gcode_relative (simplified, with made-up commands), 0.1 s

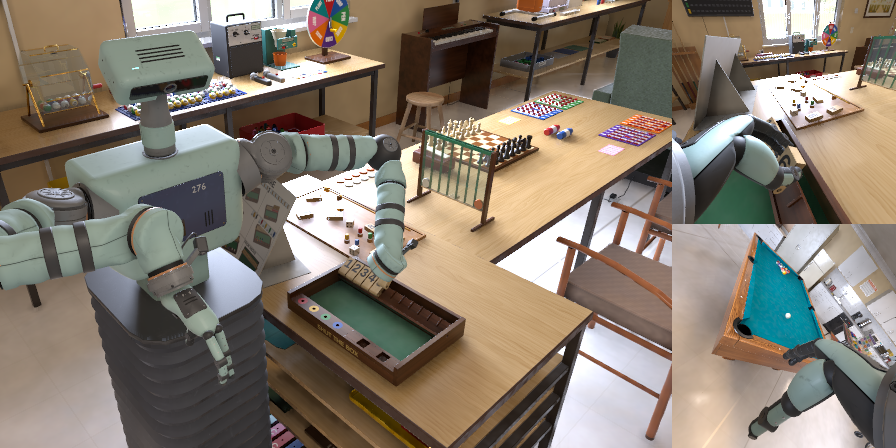R 435 -174 382, 0 0 -100, 100 0 0, 81, tips 13 -10 103, 20 89 104, 5 90 105. L 216 489 119, 1 65 -76, 100 1 2, 22, tips 12 -22 104, 20 -57 105, 5 -57 105. Base. Camera 1020 -470 973, -63 60 -50, 68 73 1

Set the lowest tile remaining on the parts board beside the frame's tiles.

T2 G91 G1 X1.1 Y-1.4 Z-3.7 A0.3 B0.2 C-0.3 S7.6
